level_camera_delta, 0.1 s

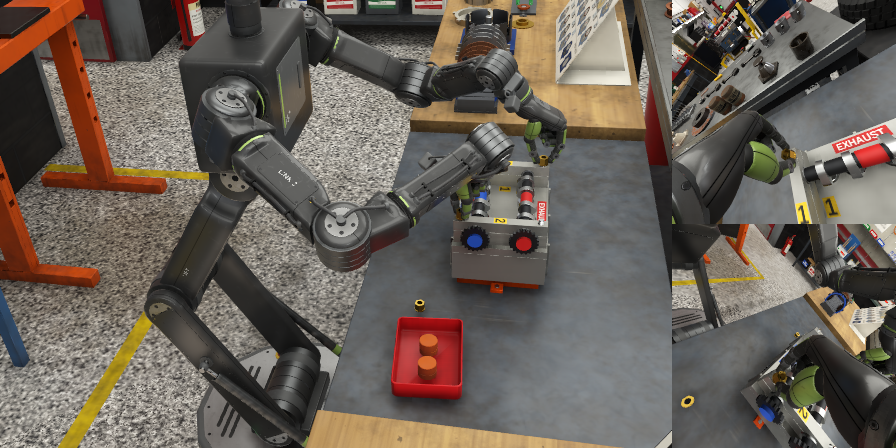R 176 857 1255, 0 100 0, -14 0 99, 1, tips 12 35 123, 21 59 125, 6 44 72, -10 40 64, -21 39 58. L 371 857 1433, 0 100 0, -100 0 5, 5, tips 15 -32 124, 16 -60 125, 6 -44 74, -10 -40 65, -21 -39 59. Base. Camera 1026, -4 57 82, 100 7 0

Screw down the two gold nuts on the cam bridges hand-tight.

R498499499499558500499t509537480i503463477m500500497r500500497l500500497 L499500501500557500495t502477491i504522491m500500497r500500497l501500497 B500500500
